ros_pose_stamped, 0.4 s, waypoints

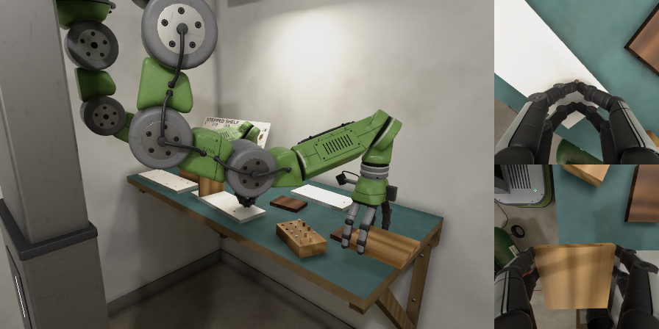R 459 -382 131, 0 0 -100, 100 2 0, 113, tips 19 -68 148, 18 62 148, -18 62 148, -18 -67 147. L 536 106 45, 1 1 -100, 65 -76 0, 0, tips 18 6 146, 18 -6 145, -18 -6 147, -18 6 147. Base. Camera -219 -672 503, 67 69 -28, 72 -69 0
right_pose: {position: {x: 0.4592, y: -0.3822, z: 0.1308}, orientation: {x: 0.699, y: 0.715, z: 0.001, w: 0.002}}
right_gripper: {position: 0.1133}
right_thumb: {thumb_x: 0.0189, thumb_y: -0.0675, thumb_z: 0.1476}
right_index: {index_x: 0.0184, index_y: 0.0617, index_z: 0.1476}
right_middle: {middle_x: -0.0184, middle_y: 0.0619, middle_z: 0.1476}
right_ring: {ring_x: -0.0184, ring_y: -0.0666, ring_z: 0.1467}
left_pose: {position: {x: 0.5355, y: 0.1059, z: 0.0454}, orientation: {x: -0.939, y: -0.344, z: -0.008, w: 0.002}}
left_gripper: {position: 0.0000}
left_thumb: {thumb_x: 0.0181, thumb_y: 0.0058, thumb_z: 0.1465}
left_index: {index_x: 0.0184, index_y: -0.0059, index_z: 0.1454}
left_middle: {middle_x: -0.0184, middle_y: -0.0056, middle_z: 0.1472}
left_ring: {ring_x: -0.0184, ring_y: 0.0060, ring_z: 0.1469}
base: {forward: 0.0000, left: 0.0000, turn_left: 0.000}

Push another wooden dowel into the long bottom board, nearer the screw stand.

right_pose: {position: {x: 0.4597, y: -0.3821, z: 0.1314}, orientation: {x: 0.699, y: 0.715, z: 0.000, w: 0.002}}
right_gripper: {position: 0.0985}
right_thumb: {thumb_x: 0.0189, thumb_y: -0.0305, thumb_z: 0.1497}
right_index: {index_x: 0.0184, index_y: -0.0044, index_z: 0.1361}
right_middle: {middle_x: -0.0184, middle_y: -0.0043, middle_z: 0.1361}
right_ring: {ring_x: -0.0184, ring_y: 0.0083, ring_z: 0.1337}
left_pose: {position: {x: 0.5361, y: 0.1055, z: 0.0477}, orientation: {x: -0.939, y: -0.343, z: 0.000, w: 0.001}}
left_gripper: {position: 0.0002}
left_thumb: {thumb_x: 0.0181, thumb_y: 0.0099, thumb_z: 0.1465}
left_index: {index_x: 0.0184, index_y: -0.0097, index_z: 0.1450}
left_middle: {middle_x: -0.0184, middle_y: -0.0101, middle_z: 0.1470}
left_ring: {ring_x: -0.0184, ring_y: 0.0102, ring_z: 0.1468}
base: {forward: -0.0001, left: 0.0000, turn_left: 0.000}
